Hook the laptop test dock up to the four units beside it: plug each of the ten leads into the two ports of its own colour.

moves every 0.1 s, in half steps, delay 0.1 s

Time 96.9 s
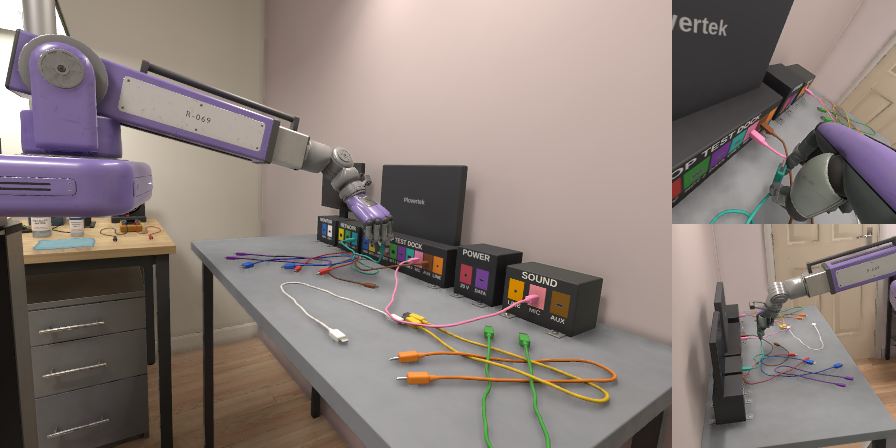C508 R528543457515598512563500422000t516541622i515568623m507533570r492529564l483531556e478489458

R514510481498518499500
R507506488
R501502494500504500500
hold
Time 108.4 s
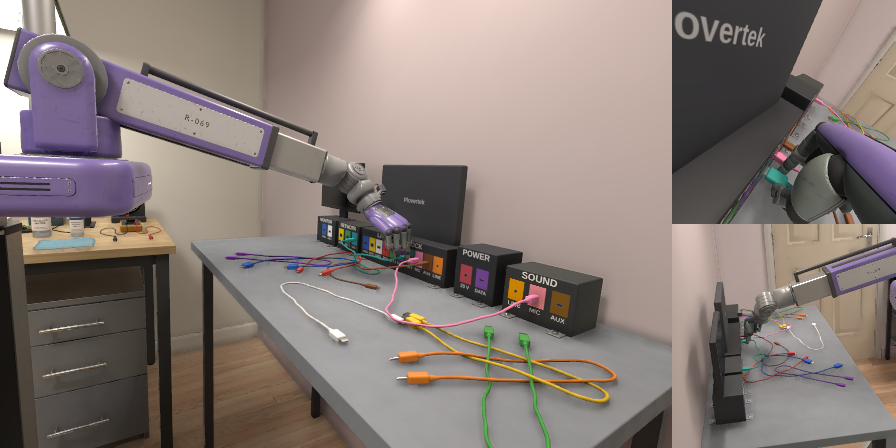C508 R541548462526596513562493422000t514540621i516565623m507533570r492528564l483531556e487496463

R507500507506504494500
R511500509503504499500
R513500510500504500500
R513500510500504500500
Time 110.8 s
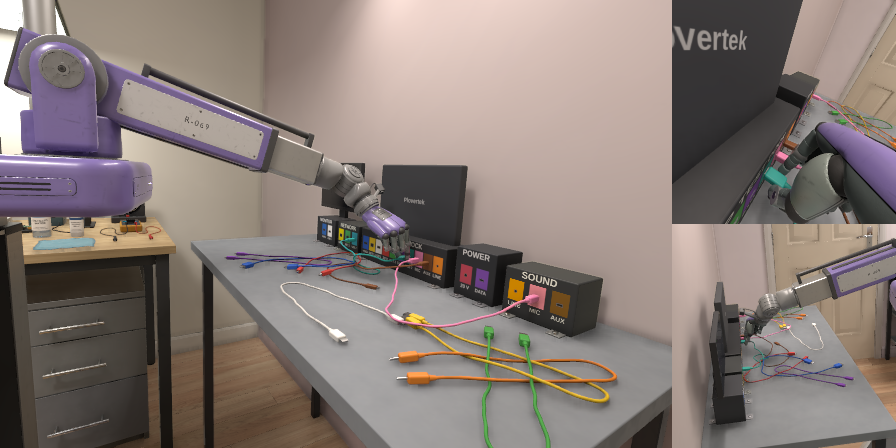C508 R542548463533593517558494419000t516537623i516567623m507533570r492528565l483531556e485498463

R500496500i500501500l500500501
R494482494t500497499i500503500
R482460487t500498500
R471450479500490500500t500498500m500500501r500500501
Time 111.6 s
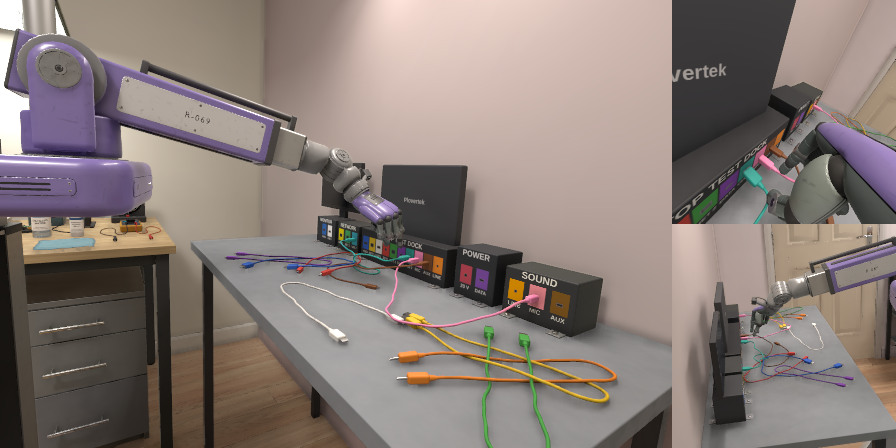C508 R534539458527594523573495432006t515532622i515569623m507535580r492530573l482531565e477489454

R496500502499446502500i501496500
R496500502499446502500t500503499m500499500
R496500502499448502500t500500501i499500500m500499500
R494500501498448503500t501501500i500498500
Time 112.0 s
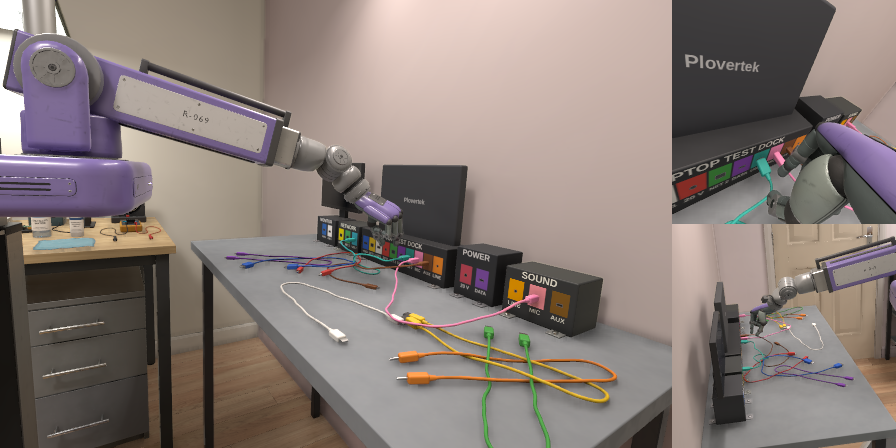C508 R533539459516594530593496463004t515532621i516565623m506536586r491531578l482532570e475489444

R491500499498448503500t500498501i500499500m500501500
R487500499499446502500t500499500
R484500499499446502500
R481500500499446502500
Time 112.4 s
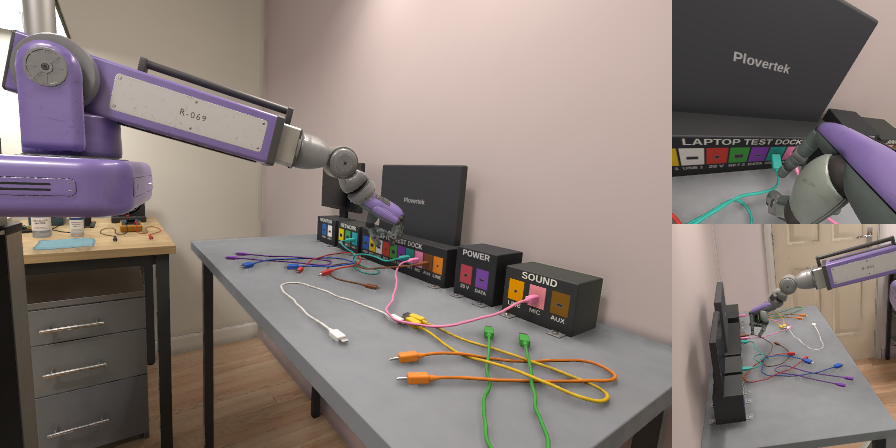C508 R530539460503595532600497499004t515531622i516564623m506537586r491531578l482532570e477488435

R478500501497446501500
R475500499497444501500
R472500499497446501500
R471500501499446502500
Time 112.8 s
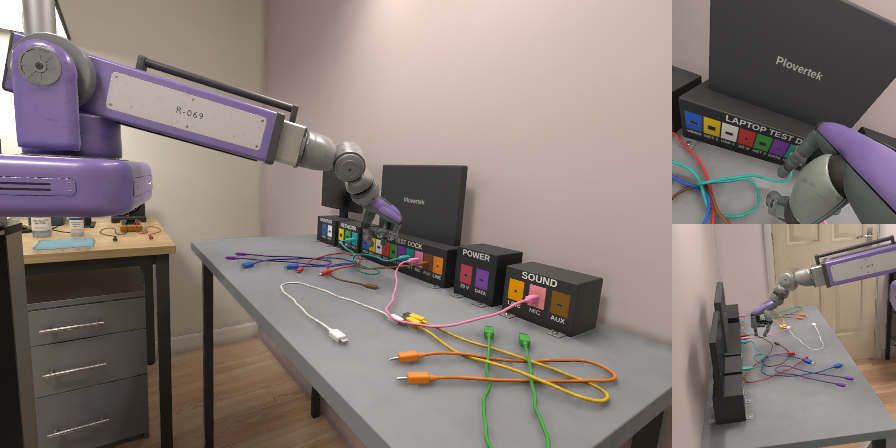C508 R526540460491595528594498535005t515531622i516564623m506537586r491531578l482532570e481488428

R473500502497446501500
R475502503497446501500
R476502504497446501500
R479500503497446501500
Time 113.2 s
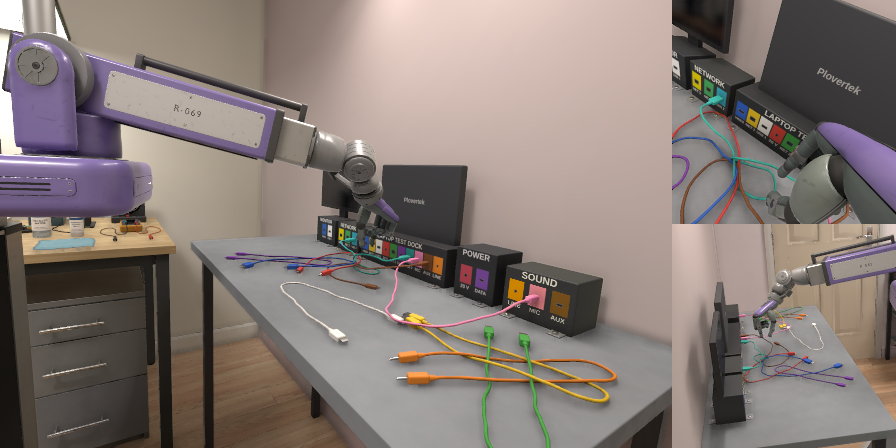C508 R520540461482596522574499567005t515531622i516564623m506537586r491531578l482532570e486488424

R481500504497446501500
R482500506496446500500
R482502506497446498500
R483504504497448493500
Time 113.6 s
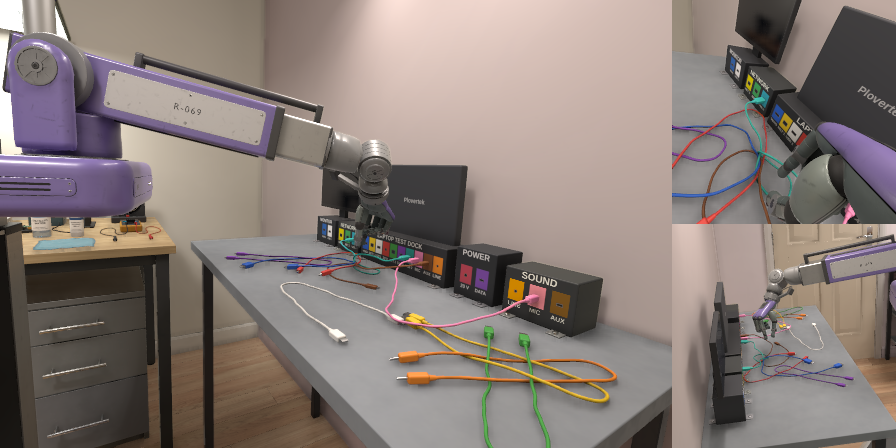C508 R516540461477597511544500590005t515531622i516564623m506537586r491531578l482532570e493488425

R483504504498448492500
R482506506498448492500
R482506506496448491500
R481508504496448491500
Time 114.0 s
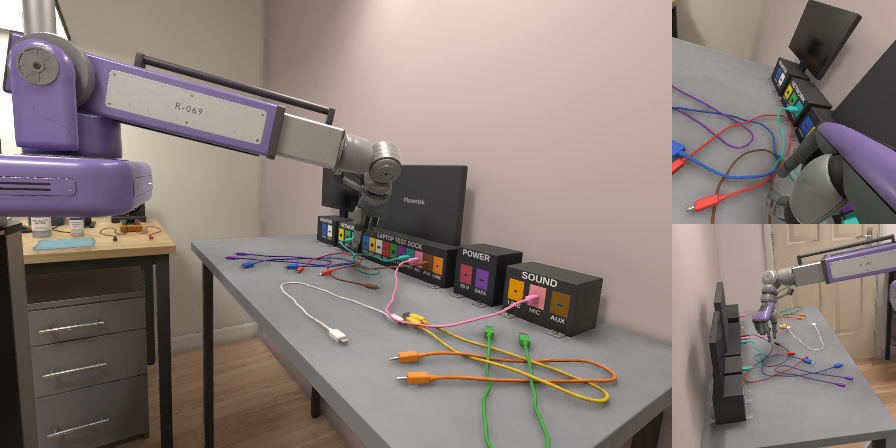C508 R513542462480598502509500600005t515531622i516564623m506537586r491531578l482532570e499488428

R481510504496448491500
R481512504495448492500
R481512507494448494500
R482510506495448497500
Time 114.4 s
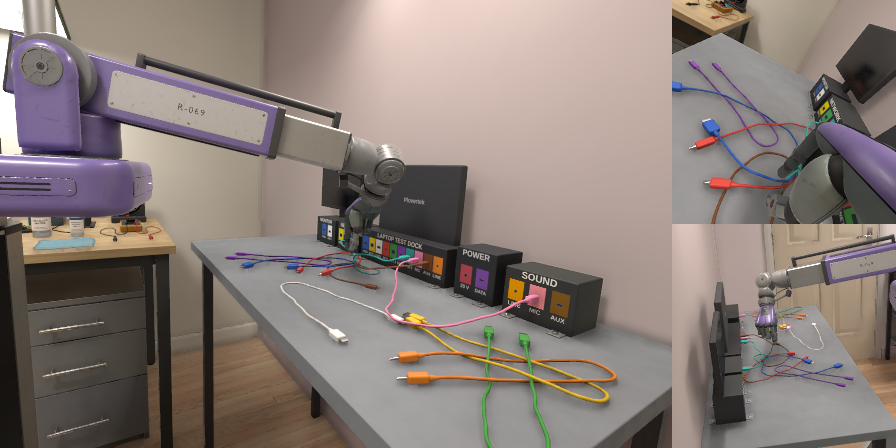C508 R509544463488599492472504596005t515531622i516564623m506537586r491531578l482532570e502489434

R482510506494448501500
R483512504494452506500
R486510503494458510500
R489508503495464511500
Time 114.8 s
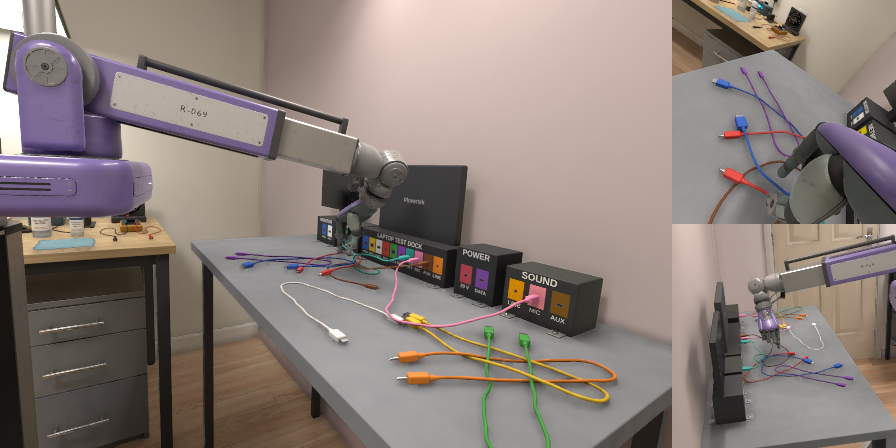C508 R506547464491598485441507580005t515531622i516564623m506537586r491531578l482532570e506491443

R492506502497472508500
R494504501499484506500
R497500501499494502500
hold
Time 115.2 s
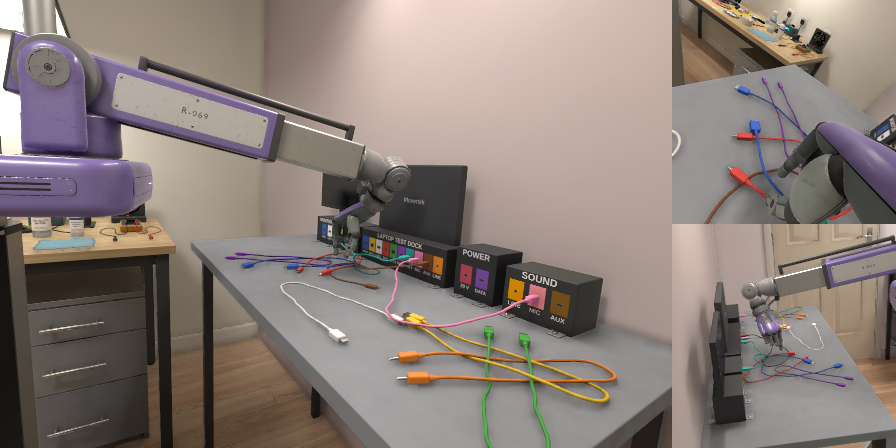C508 R505548465488598481428504569005t515531622i516564623m506537586r491531578l482532570e510493449

R499498497500500500500
R499498497
R498498499
R493498500494502494500
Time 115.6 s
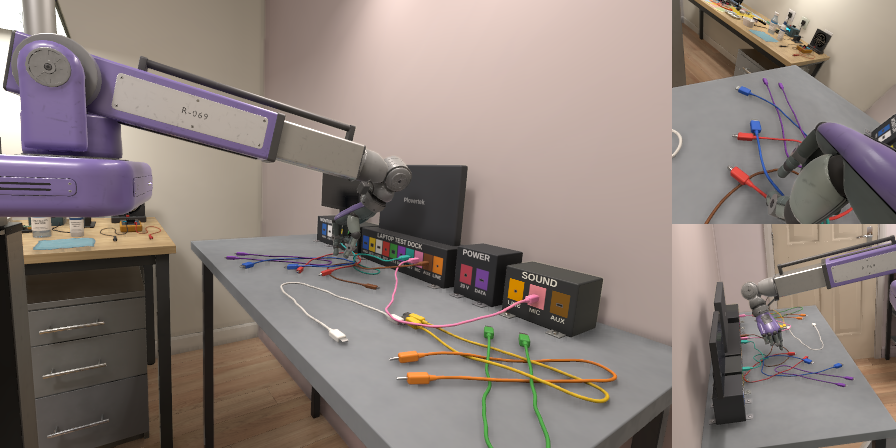C508 R505548465488597481428505569005t515531622i516564623m506537586r491531578l482532570e510493449

R487500501489506488500
R481502504483508482500
R480502506481508481500
R479502508479510480500
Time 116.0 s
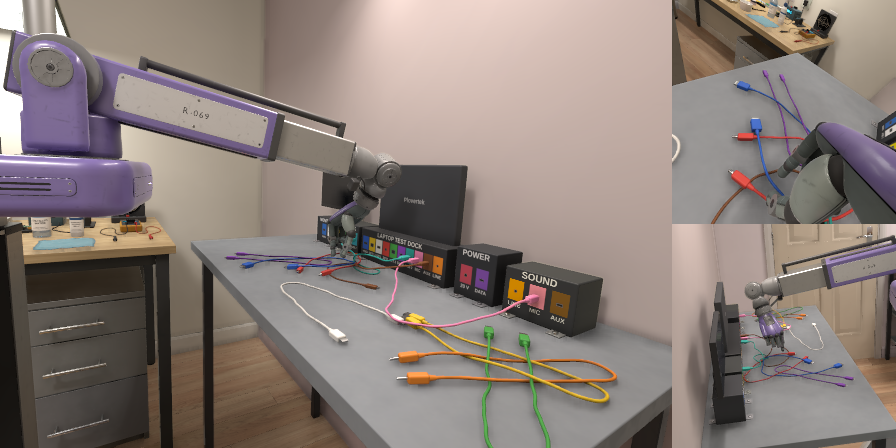C508 R502548465496596473432517571005t515531622i516564623m506537586r491531578l482532570e505492452

R480504506479510480500
R481504504483508482500
R483502504485506486500
hold
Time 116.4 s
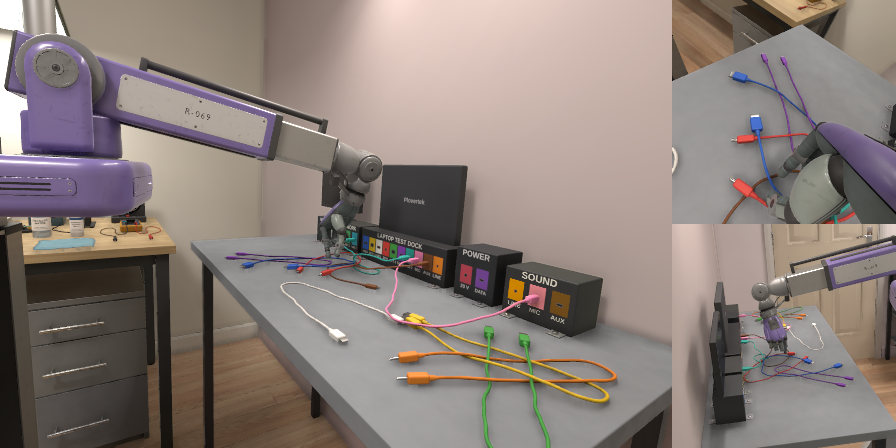C508 R499549466505591460439535571005t515531622i516564623m506537586r491531578l482532570e495490457

hold
hold
R499498490511500502500
R498496480520500506500
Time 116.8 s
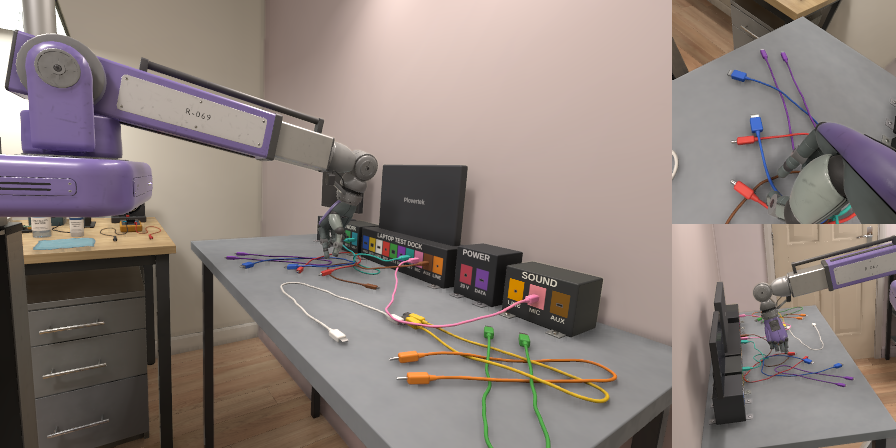C508 R498549466507591458441537571005t515531622i516564623m506537586r491531578l482532570e492489459

R498496473526502507500
R500496469531502507500
R499498468535502508500
R499502468535502508500
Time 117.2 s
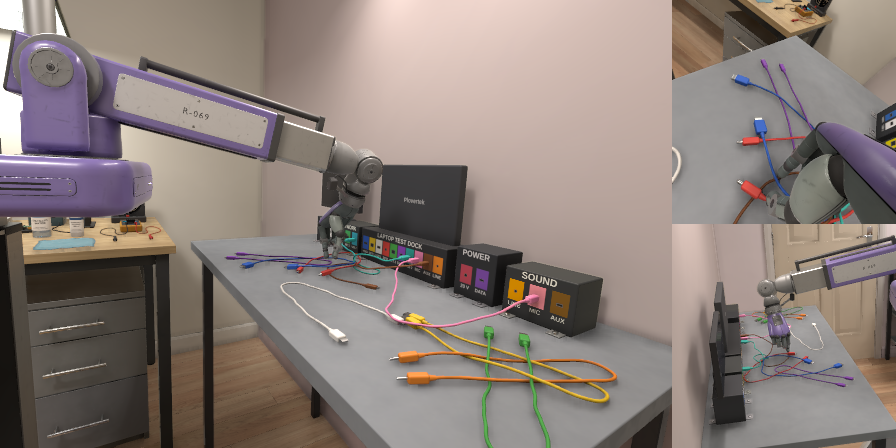C508 R498549462502597476440520577005t515531622i516564623m506537586r491531578l482532570e493490448

R497510470531504507500
R495520474525504506500
R496530483515502502500
R497532493
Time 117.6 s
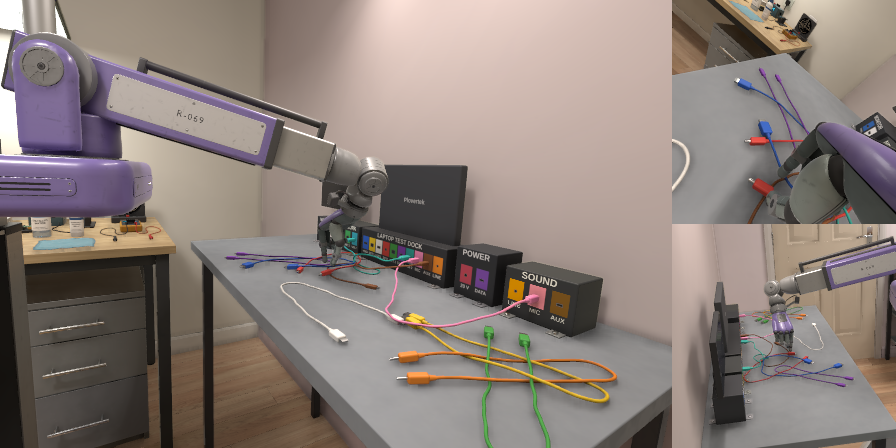C508 R497552457498600497441501581005t515531622i516564623m506537586r491531578l482532570e494494434

R498528499
R498520499
R499512497
hold
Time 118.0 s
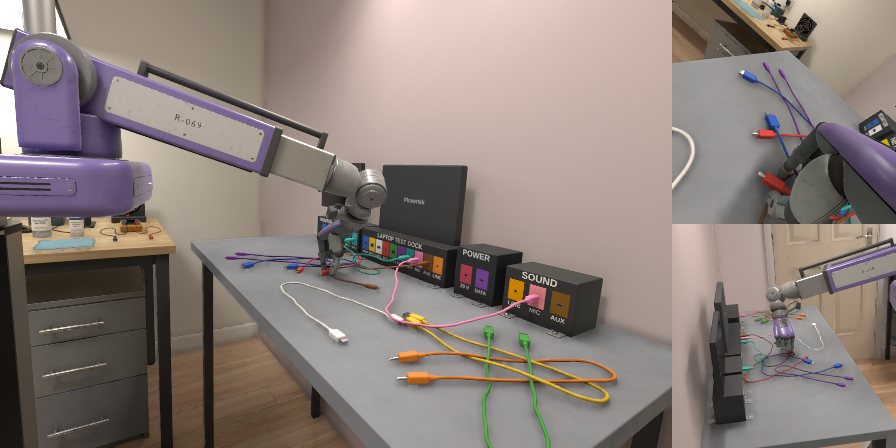C508 R497557457498600498441501581005t515531622i516564623m506537586r491531578l482532570e494500432

Rt500501501i500498500
Rt500503500i500495499
Rt500504500
Rt501505500i501496499
hold
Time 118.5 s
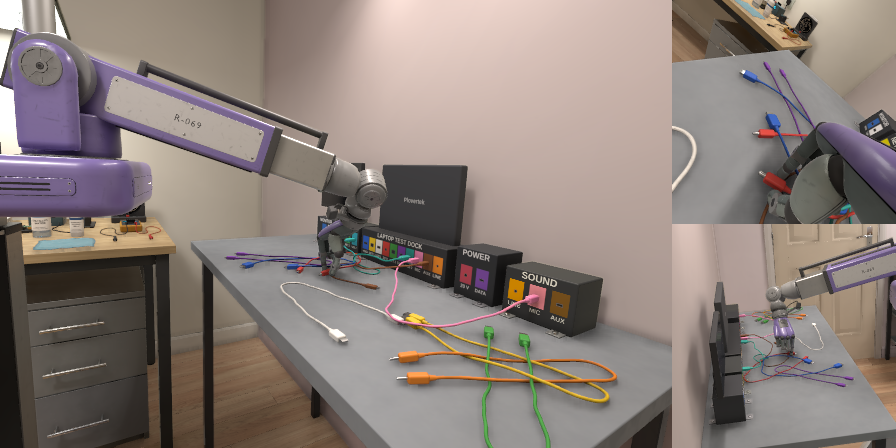C508 R497557457498600497441501581001t514532622i516560622m506537586r491531578l482532570e494500432

Rt501500500i500504501
R497502501i499505501
hold
Ri500499500
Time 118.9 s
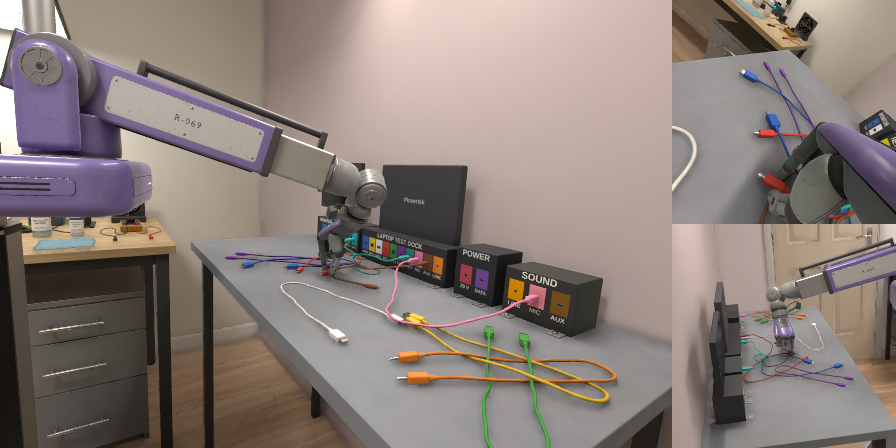C508 R497557457498600497441501581002t514533622i516562622m506537586r491531578l482532570e494500432

Ri501496499
Ri501495499
hold
Ri499504501
hold
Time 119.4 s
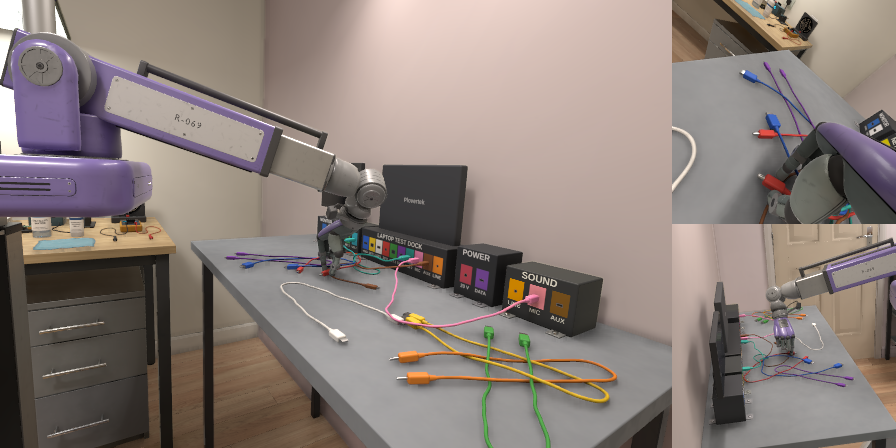C508 R497557457498600497441501581001t514532622i517559621m506537586r491531578l482532570e494500432

Ri499503501
Ri500498500
Ri501496499
Ri501495499
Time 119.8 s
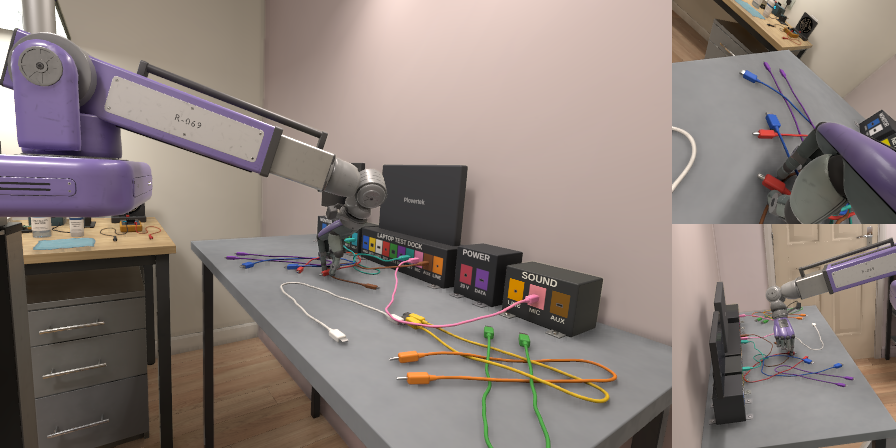C508 R497557457498600497441501581002t514532622i516562622m506537586r491531578l482532570e494500432

hold
Ri499504501
hold
Ri500502500
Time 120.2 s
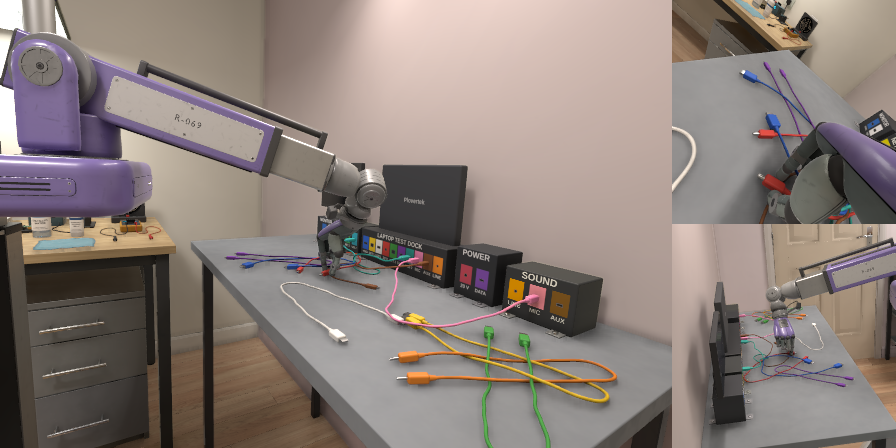C508 R497557457498600497441501581002t514532622i516560622m506537586r491531578l482532570e494500432

Ri501496499
Ri501497500
Ri499504501
Ri499505501
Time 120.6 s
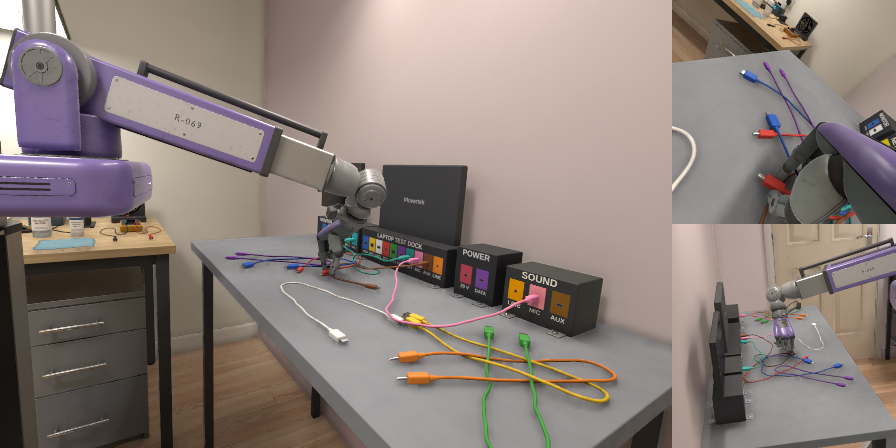C508 R497557457498600497441501581001t514532622i517559622m506537586r491531578l482532570e494500432

Ri500501500
Ri501496499
Ri500496499
Ri499502500
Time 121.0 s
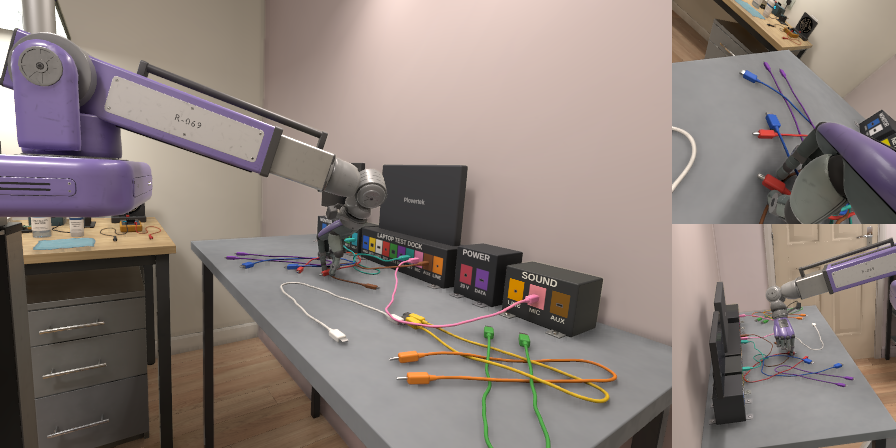C508 R497557457498600497441501581002t514532622i517560622m506537586r491531578l482532570e494500432

Ri499505501
hold
hold
Ri500499500
Ri500498500
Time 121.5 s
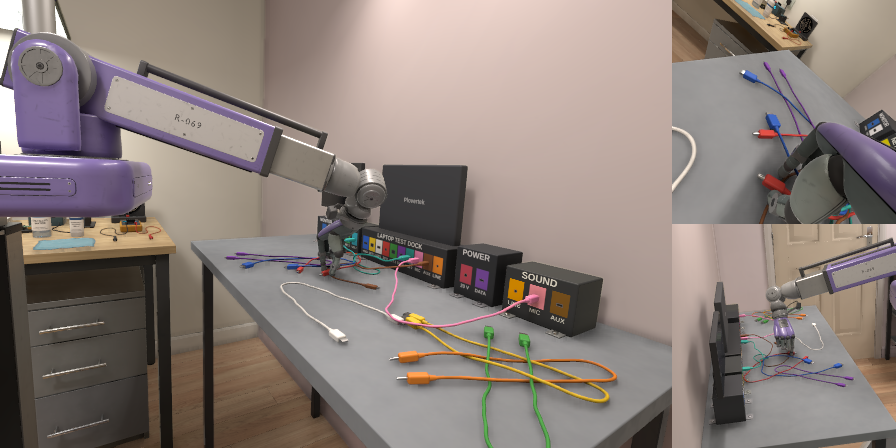C508 R497557457498600497441501581004t514532622i516564622m506537586r491531578l482532570e494500432

Ri501497500
Ri501496499
Ri501495499
hold
Ri499504501
Ri499505501
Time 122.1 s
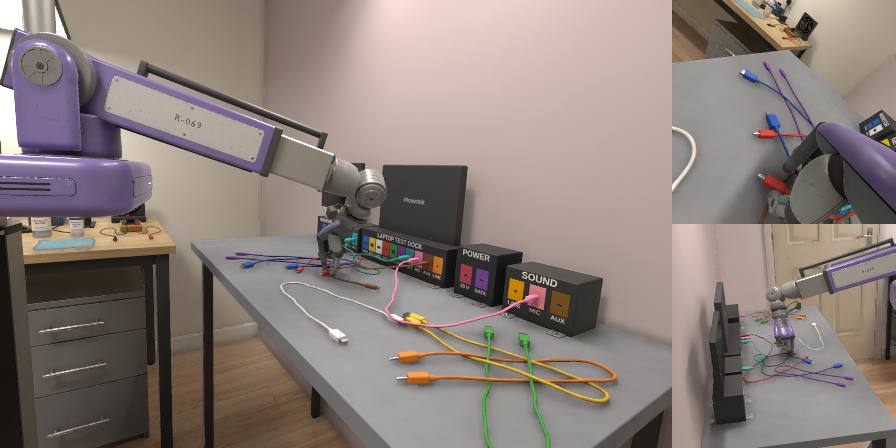C508 R497557457498600497441501581001t514532622i517558621m506537586r491531578l482532570e494500432

Ri499503501
Ri500497499
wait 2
Ri500504501
Ri499506501
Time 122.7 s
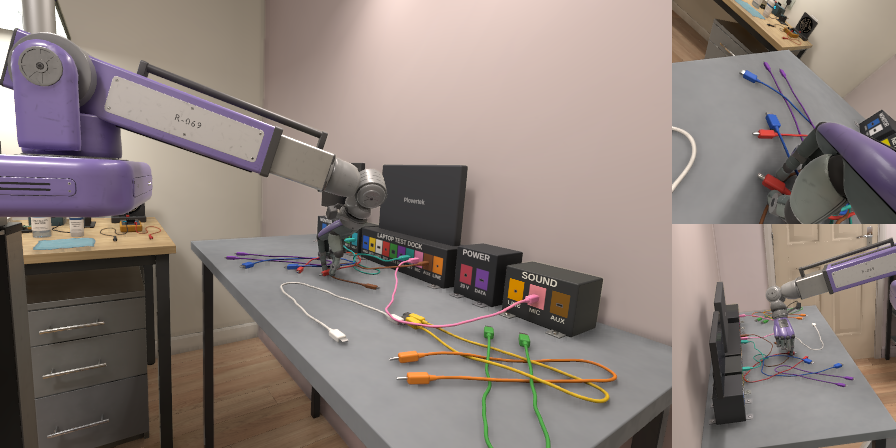C508 R497557457498600497441501581001t514532622i516559621m506537586r491531578l482532570e494500432

Ri499505501
Ri500501500
hold
Ri500499500
hold
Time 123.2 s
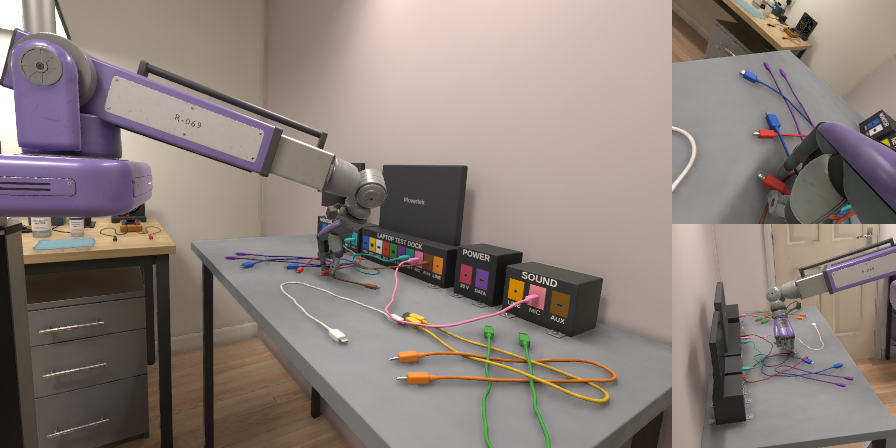C508 R497557457498600497441501581003t514532622i516564622m506537586r491531578l482532570e494500432

hold
Ri500498500
Ri501496499
Ri501495499
hold
